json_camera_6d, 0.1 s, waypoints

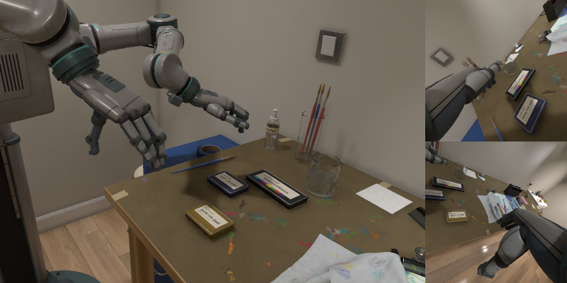R -135 17 521, -6 90 42, 98 13 -15, 93, tips 15 -10 122, 21 103 119, 4 105 123, -13 105 119, -28 101 98. L 31 -15 826, 20 86 46, -96 26 -6, 0, tips 65 -96 79, 23 -88 110, 5 -93 116, -13 -87 110, -33 -77 96. Camera 469, 6 -90 -42
{"right": {"position": [-0.135, 0.017, 0.521], "rotation": [0.190, -0.406, 0.894, 0.980, 0.131, -0.149], "gripper": 0.093, "thumb": [0.015, -0.010, 0.122], "index": [0.021, 0.103, 0.119], "middle": [0.004, 0.105, 0.123], "ring": [-0.013, 0.105, 0.119], "little": [-0.028, 0.101, 0.098]}, "left": {"position": [0.031, -0.015, 0.826], "rotation": [0.172, 0.434, -0.884, -0.964, 0.260, -0.060], "gripper": 0.000, "thumb": [0.065, -0.096, 0.079], "index": [0.023, -0.088, 0.110], "middle": [0.005, -0.093, 0.116], "ring": [-0.013, -0.087, 0.110], "little": [-0.033, -0.077, 0.096]}}

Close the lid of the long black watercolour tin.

{"done": true}
